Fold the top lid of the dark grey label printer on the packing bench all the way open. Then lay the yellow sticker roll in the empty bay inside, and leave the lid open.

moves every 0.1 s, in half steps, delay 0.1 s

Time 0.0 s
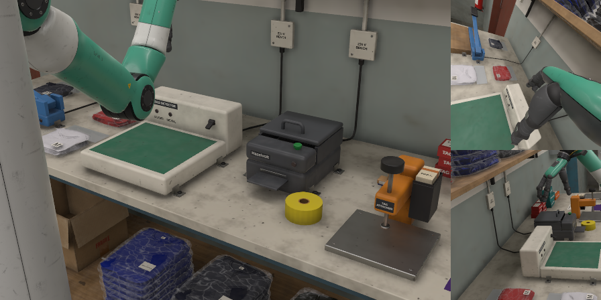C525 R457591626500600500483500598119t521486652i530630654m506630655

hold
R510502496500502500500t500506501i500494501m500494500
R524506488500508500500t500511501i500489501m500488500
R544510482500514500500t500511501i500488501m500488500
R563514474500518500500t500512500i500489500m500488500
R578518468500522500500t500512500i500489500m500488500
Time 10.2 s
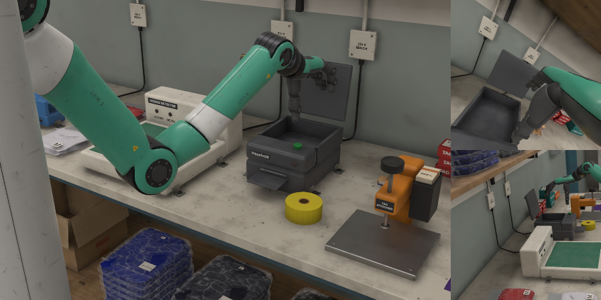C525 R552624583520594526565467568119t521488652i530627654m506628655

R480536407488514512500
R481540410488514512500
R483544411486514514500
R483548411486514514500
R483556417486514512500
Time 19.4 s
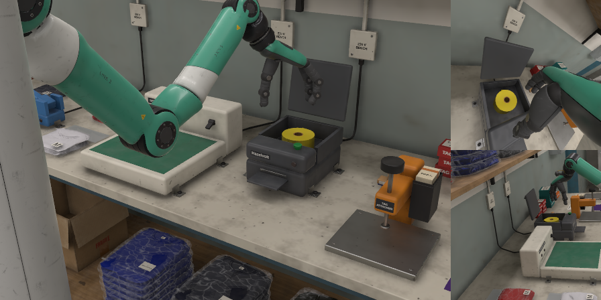C525 R537622588500600500598500518102t521497653i530619655m505620654

hold
hold
hold
hold
hold
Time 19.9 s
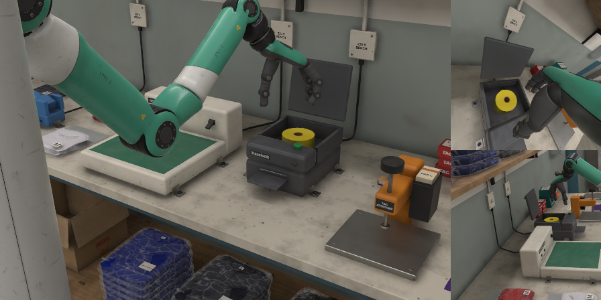C525 R537622588500600500598500518102t521497653i530619655m505620654

hold
hold
hold
hold
hold
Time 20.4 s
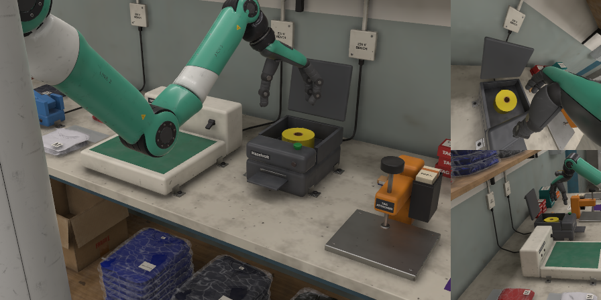C525 R537622588500600500598500518102t521497653i530619655m505620654

done
